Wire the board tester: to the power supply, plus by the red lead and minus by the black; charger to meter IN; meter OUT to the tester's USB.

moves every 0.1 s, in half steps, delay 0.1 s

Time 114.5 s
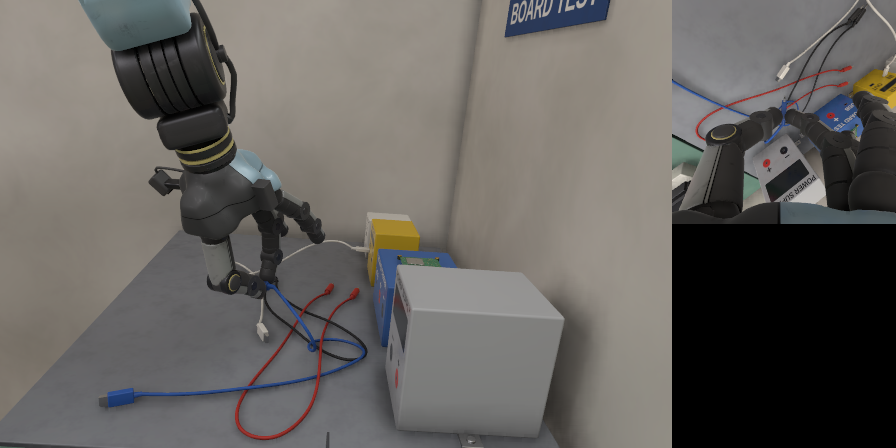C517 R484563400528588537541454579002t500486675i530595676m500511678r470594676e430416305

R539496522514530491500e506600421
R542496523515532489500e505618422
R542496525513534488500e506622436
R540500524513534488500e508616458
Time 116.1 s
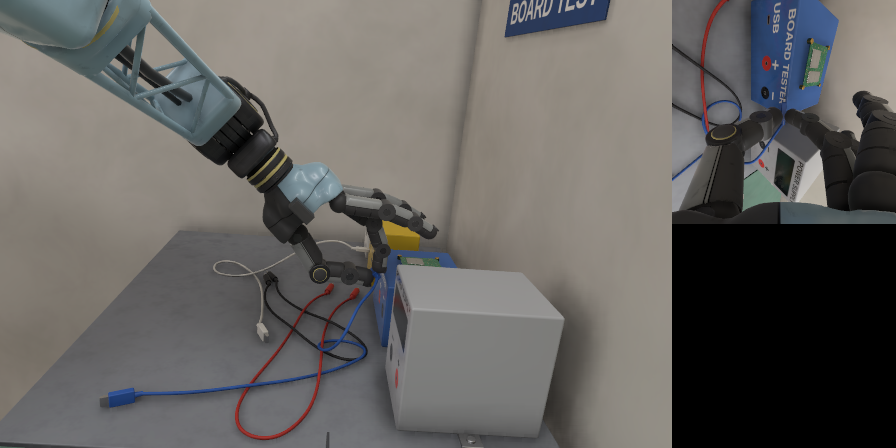C517 R518564417574567509567426507002t500486675i530595676m500511678r470594676e442475306

hold
hold
hold
R508504501
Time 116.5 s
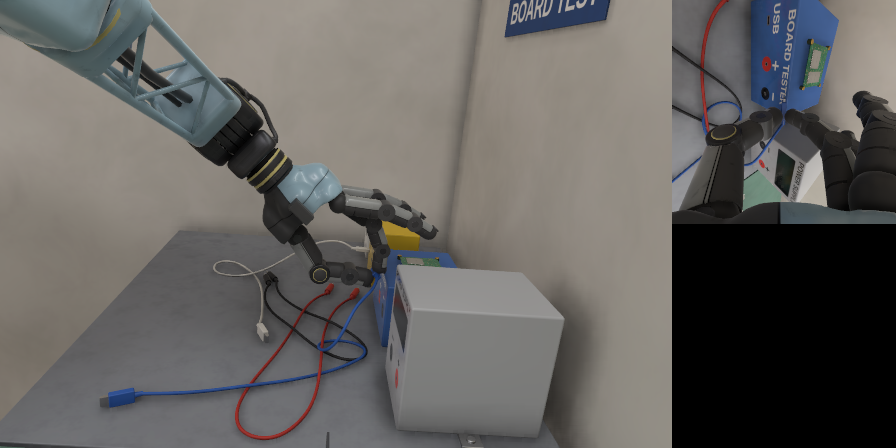C517 R518564417574567509567426508002t500486675i530595676m500511678r470594676e442475306

R516506502
R514508503
R508506501t500506498m500491496
R504504500
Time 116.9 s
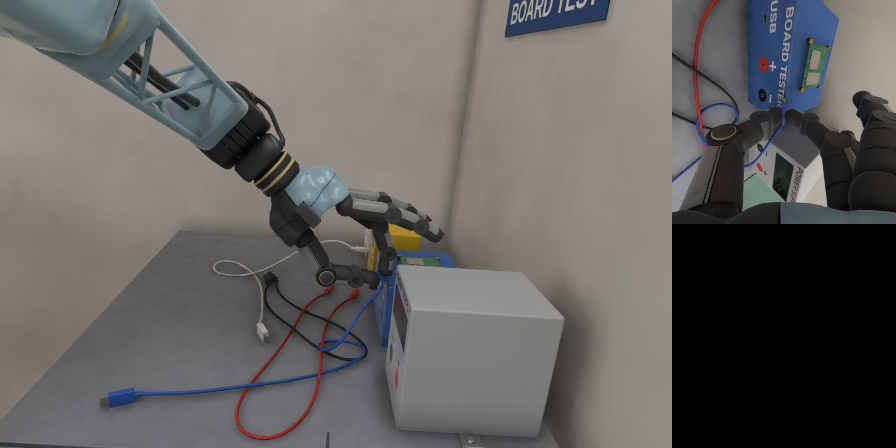C517 R520565418574567509567426508002t500486675i530595676m500511678r470594676e443475308

R506504500t500505498
R506506500
R508506501
R510508502m500492497
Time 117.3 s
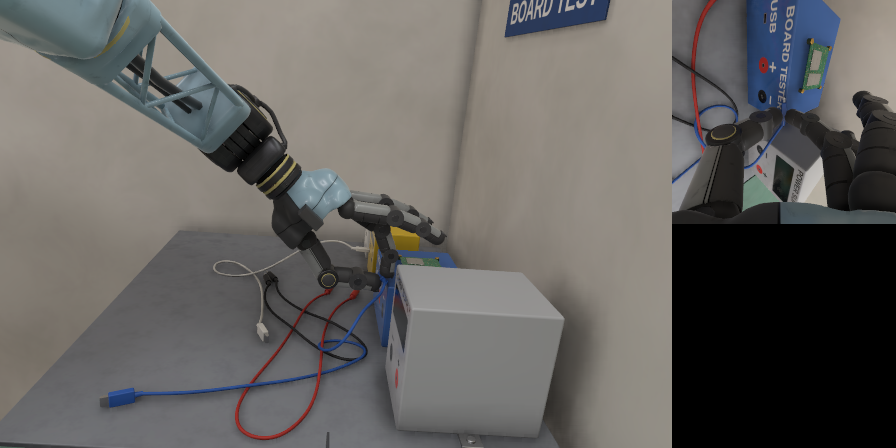C517 R521566418574567509567426508002t500486675i530595676m500511677r470594676e443476308

R510510502
hold
hold
hold
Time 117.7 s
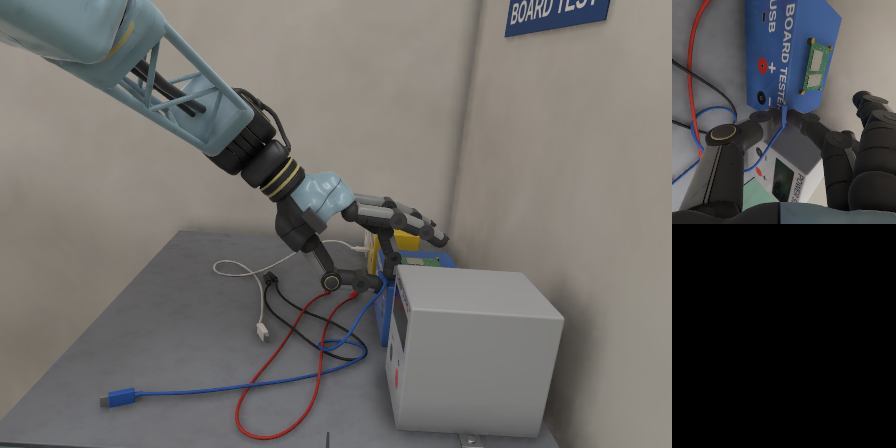C517 R522566418574567509567426508002t500486675i530595676m500511677r470594676e443476309

R491498494501506492500t500509497i500503499m500486495r500503499e498516499
R482492486501512486500t500514494m500479490e496524494
R483494483500518483500i500501499m500478489r500501499e499530504
R491500479500524485500t500514494i500499500m500478489r500499500e503528519
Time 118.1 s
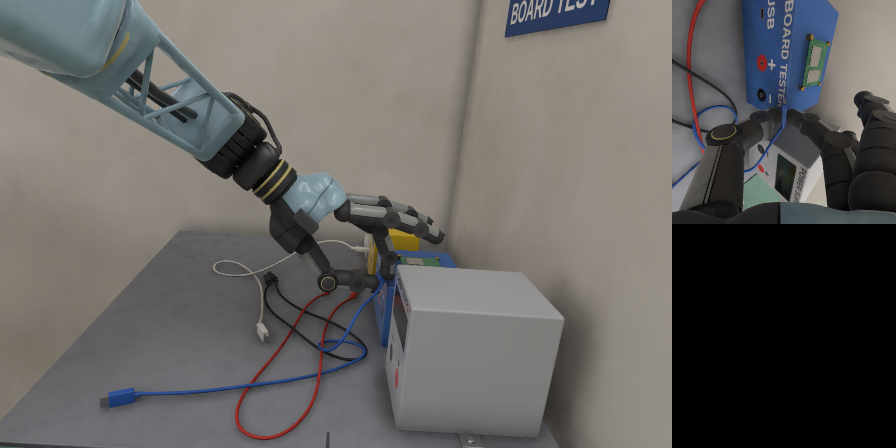C517 R520566417577563506563422505001t500486675i530597675m500511678r470597676e443479308

R495508479500526485500i500498501e510510534
R498510478497526486500r500499501e515488543
R498506478497524486500e518478552
R498506478497526486500e518476557
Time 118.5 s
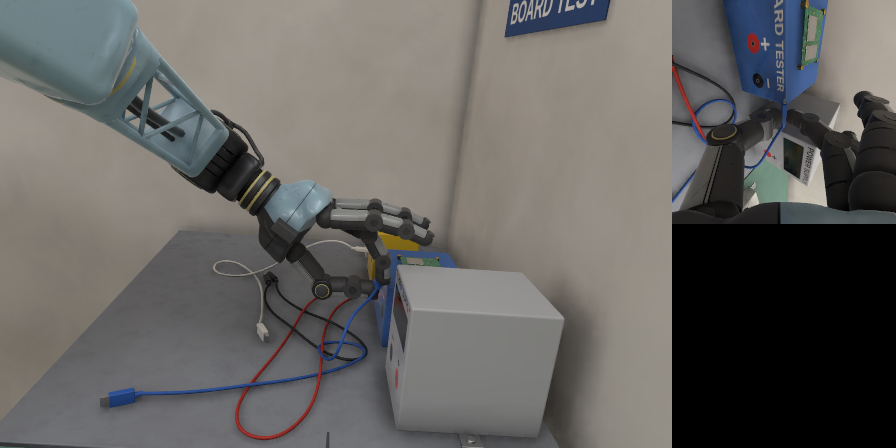C517 R519566411584553489553415493001t500487675i530595676m500511677r470596676e445480316

R506510485497526486500e519480570
R513514494497526486500e519488583
R516514498494528487500e517492588
R513512499494526487500e512494582
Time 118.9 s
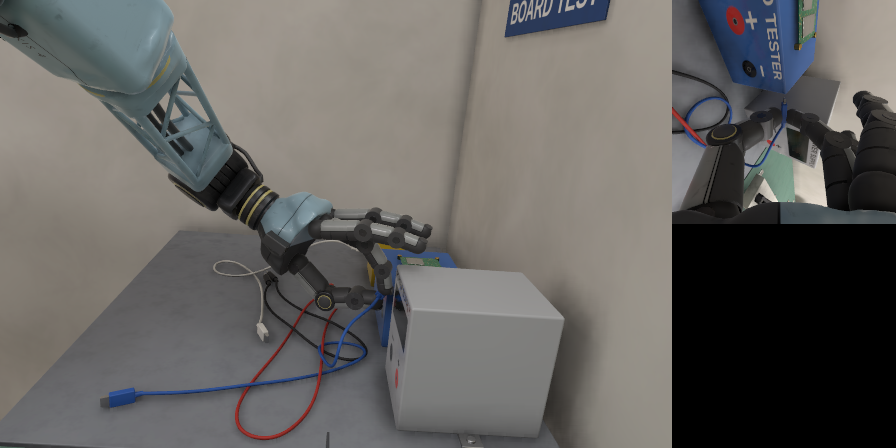C517 R521569407586544473541410486001t500487675i530595676m500511677r470595676e449477331

R509510504497516492500e508492566
R503504510e504484538
R496500509500494500500e502476516
R491500507500484500500e505460504
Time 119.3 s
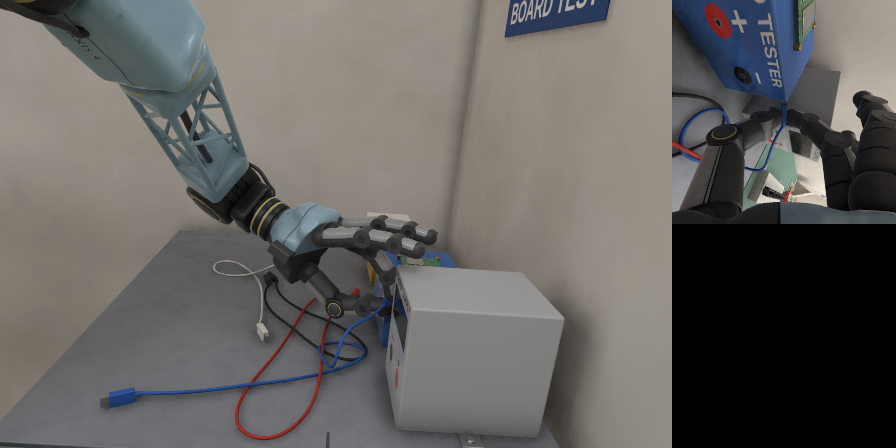C517 R522570408585539464536408484001t500487675i530595676m500511677r470595676e451474341

R488498504499480502500e502448501
R487496506499478502500e500442504
R489496506500476500500e499438513
R490500504499476497500e498442516
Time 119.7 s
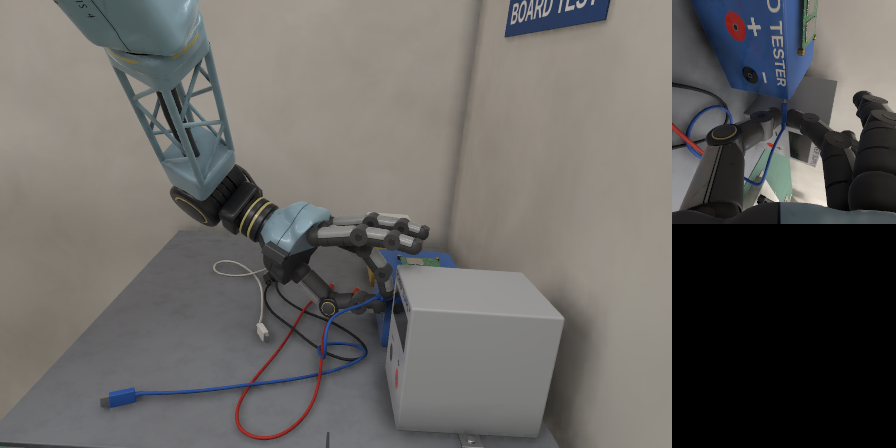C517 R520570409589539475537408490001t500487675i530595676m500511677r470595676e451465341

R491498505500478496500e498462506
R493500506500482496500e498476499
R493500506500482496500e497464523
R494502509500482496500e493432571
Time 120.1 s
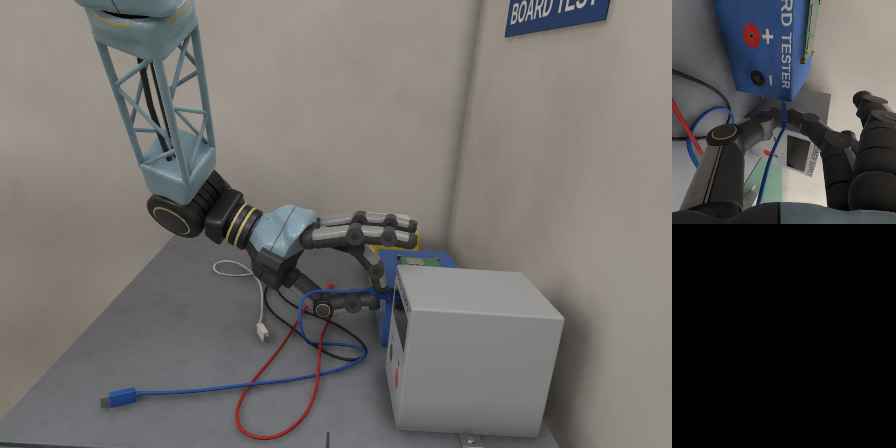C517 R518570411593536491535407497001t500487675i530595676m500511677r470595676e451454345

R494500510501484498500e487420603
R497498507500488500500e482428598
R499496502499494502500e486456561
R502496501499498502500e494482521
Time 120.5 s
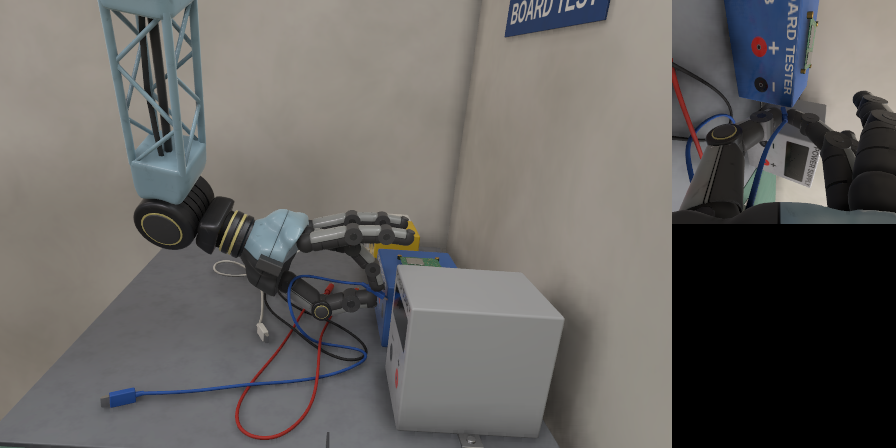C517 R517570413594534502534406501001t500487675i530595676m500511677r470595676e449441363

Re499496504
hold
hold
hold
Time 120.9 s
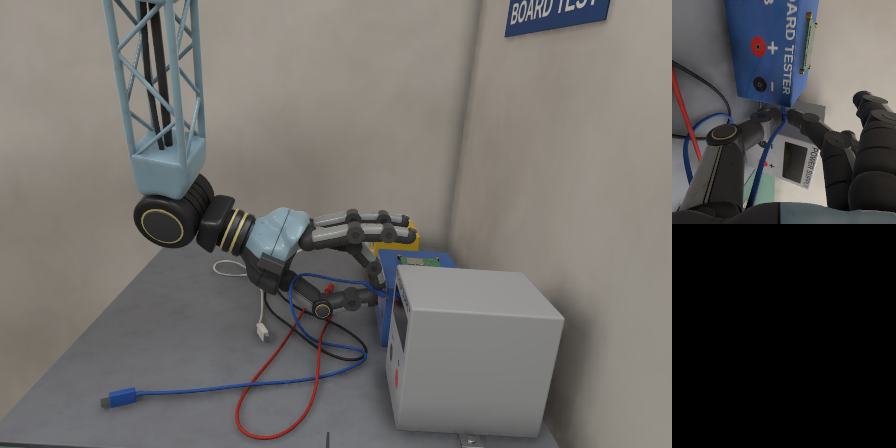C517 R518570413594534502534406501001t500487675i530595676m500511677r470595676e448440364

hold
hold
R500500500
hold
hold
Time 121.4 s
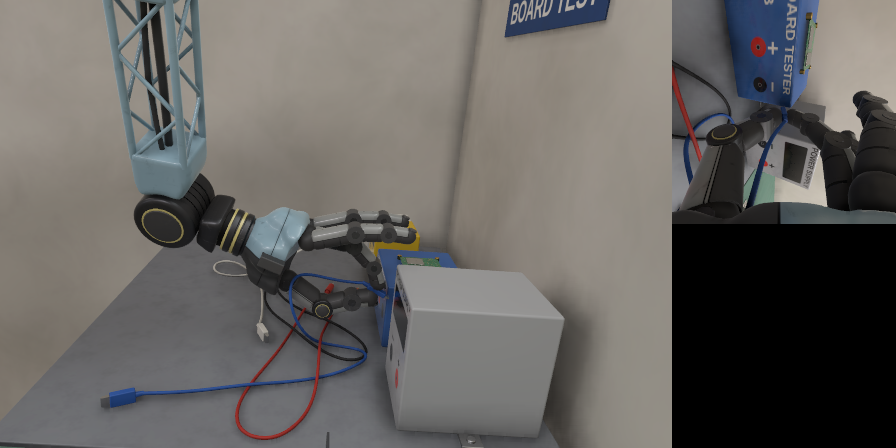C517 R518570413594534502534406501001t500487675i530595676m500511677r470595676e448440364

hold
hold
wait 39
R488498497t500518491i500501499m500472485r500501499
R477496499t500529484i500503498m500457471r500503498
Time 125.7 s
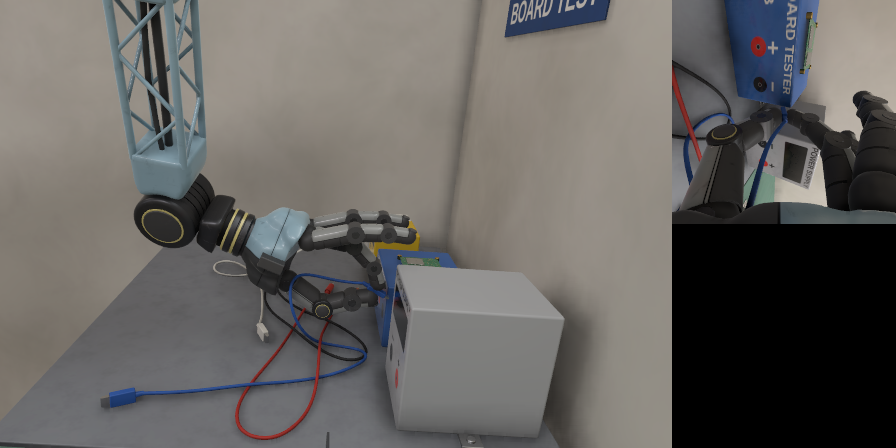C517 R517570413594534502534406501001t500487675i530595676m500511677r470595676e448440364

R472498510t500536478i500502499m500448460r500502499
R479502526t500536477i500501500m500448459
R487510553501498498500i500499501r500499501
R493518577501494496500i500498501r500498501
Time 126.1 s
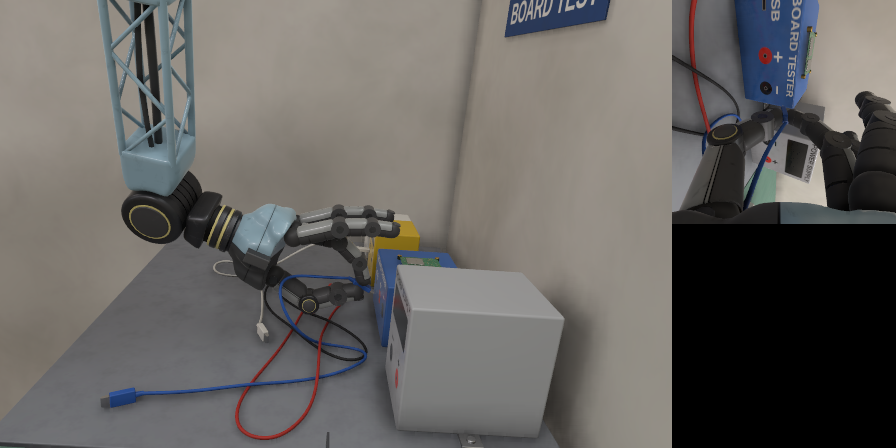C517 R512570419594534503534406501000t500488674i530597675m500511677r470597675e448441368

R493520588502494494500i500498501
R495518588500494494500
R496520587500492494500
R496520580502492494500
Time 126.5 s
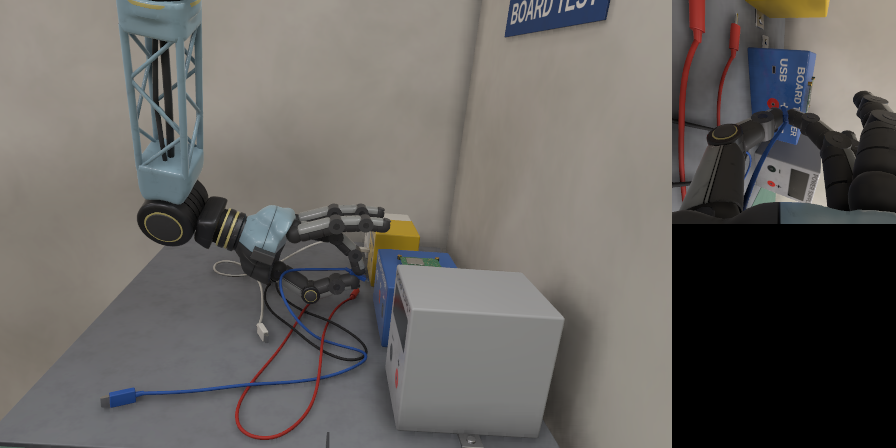C517 R512574438595530508530405502000t500488674i530595676m500511677r470595676e448450380

R502518555
R509516527
R512510509
R506506502
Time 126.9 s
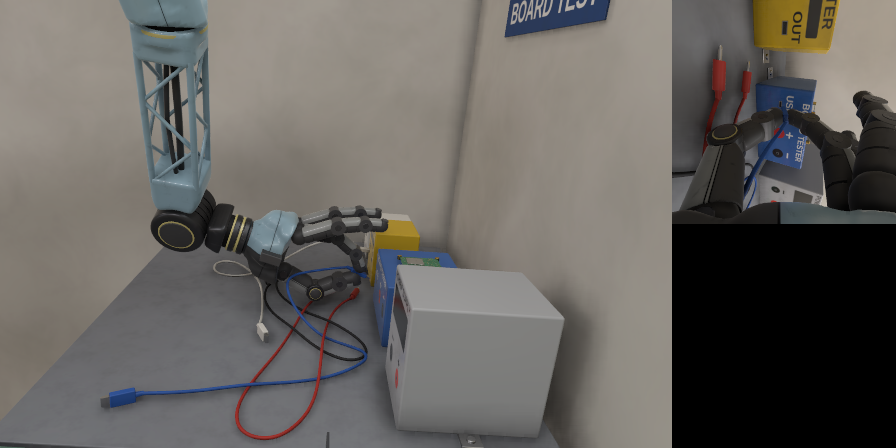C517 R514578446595528510528404502000t500488674i530595676m500511677r470595676e447456385

hold
R501500498
hold
hold
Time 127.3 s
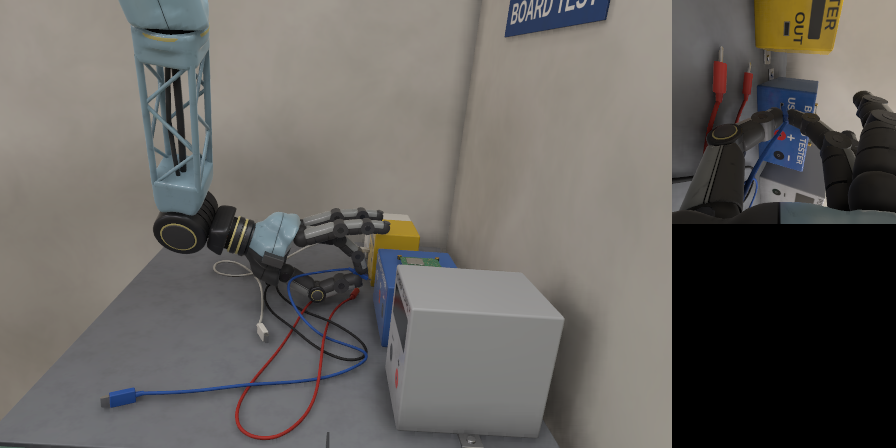C517 R514578446595529510529404502000t500488674i530595676m500511677r470595676e447456385

R502500501500502500500
hold
R503502503498502499500
R503502503498504499500
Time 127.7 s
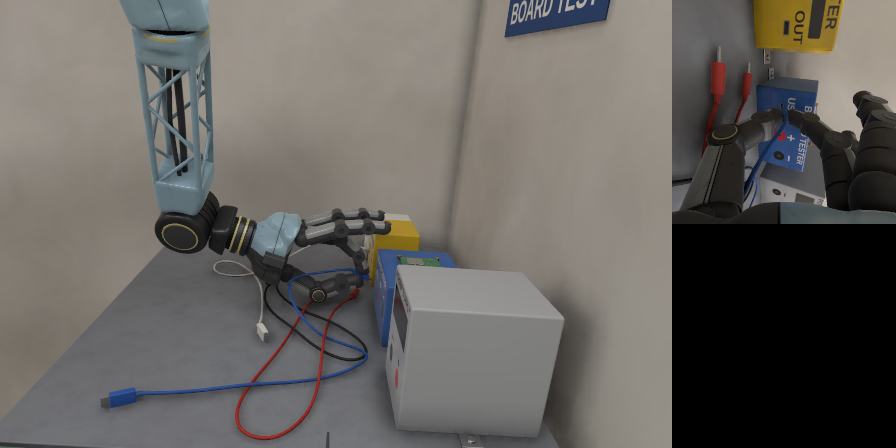C517 R515578446595528509528404502000t500488674i530595676m500511677r470595676e447456385

R503502503
R504500501500502500500
R502500501500502500500
hold
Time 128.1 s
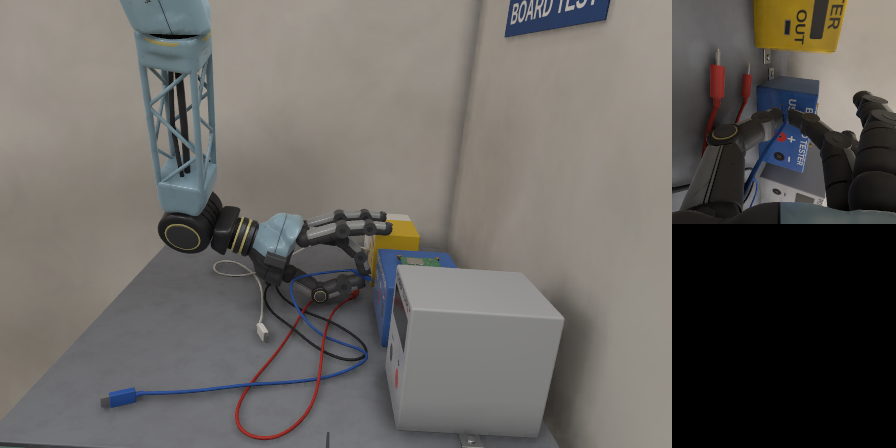C517 R515579446596528507528404502000t500488674i530595676m500511677r470595676e447457386

hold
hold
R503500499
hold
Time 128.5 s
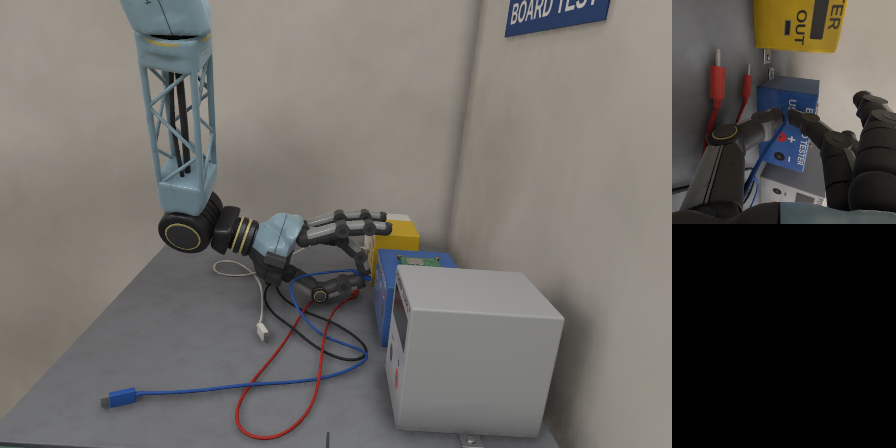C517 R515579446596528506528404502000t500488674i530595676m500511677r470595676e447457386

R503500499
R503500499
R504500500
hold
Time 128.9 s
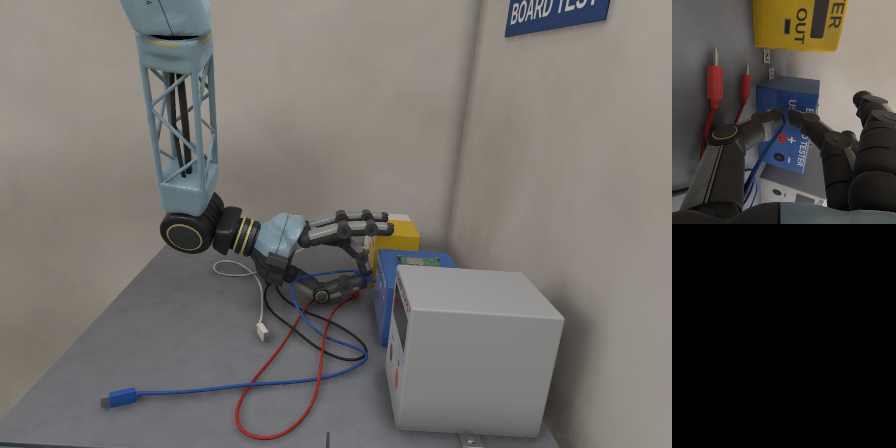C517 R516579446596528506528404502000t500488674i530595676m500511677r470595676e447458386

R502500501
R503500499
hold
R502500501
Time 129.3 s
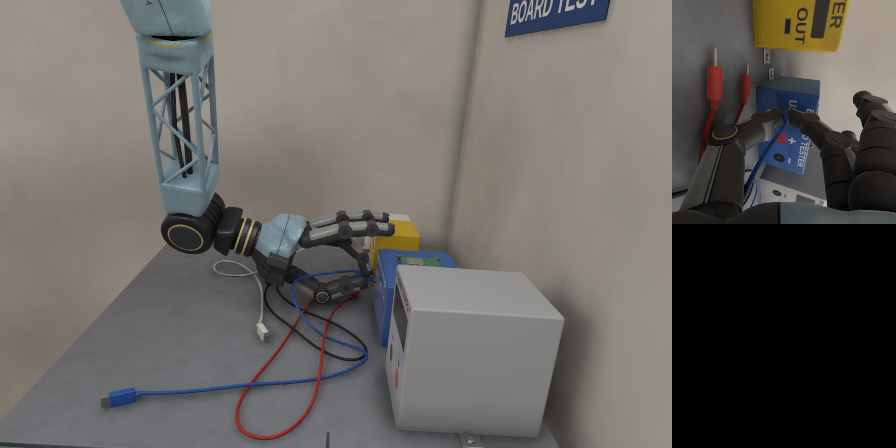C517 R516579446596528506528404502000t500489674i530595676m500511677r470595676e447458386

R502500501
hold
hold
R503502499t500530482i500499500m500452466r500499500
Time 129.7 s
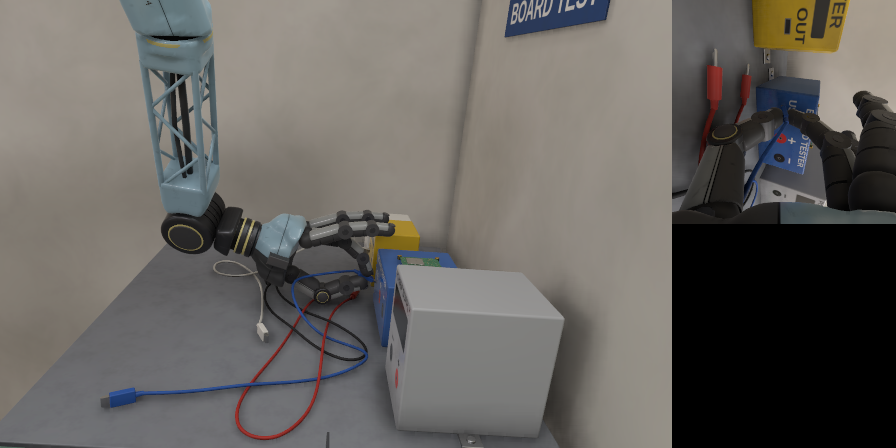C517 R516579446596528506528404502000t500489674i530595676m500511677r470595676e447458386

R503502499499500502500t500527485m500456471
R504504500t500525486m500459474
R504504500501500503500t500524487m500461476
R504506500500500504500t500522489m500463478
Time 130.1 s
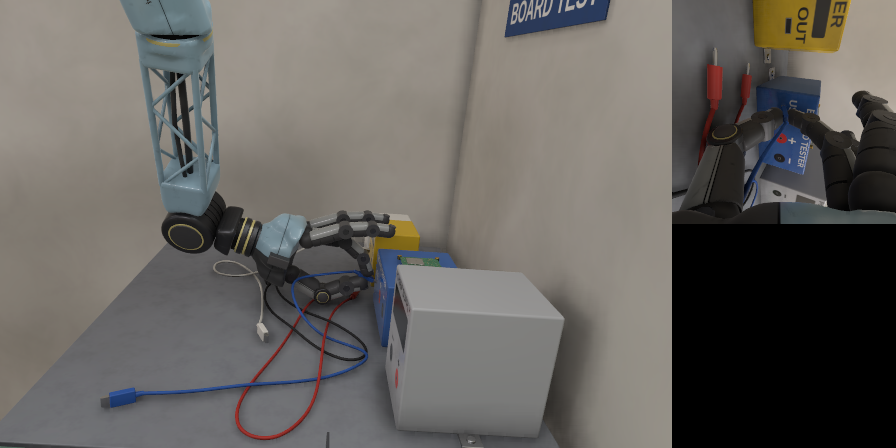C517 R516579446595529506529404502000t500488674i530594676m500511677r470594676e447457386

Rm500464479
Rt500521490m500465480
hold
Rt500520490m500466481
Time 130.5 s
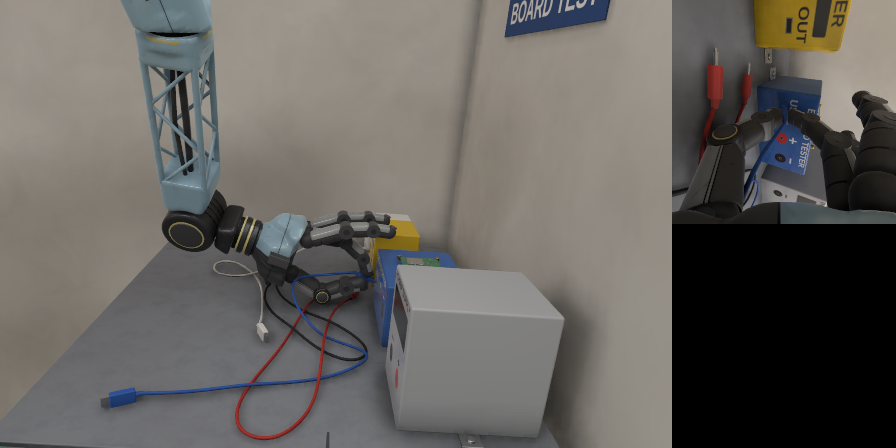C517 R516579446595530506530405502000t500488675i530594676m500511677r470594676e447457386

hold
Rm500467481
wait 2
R506506502499500504500
R507508503500500506500
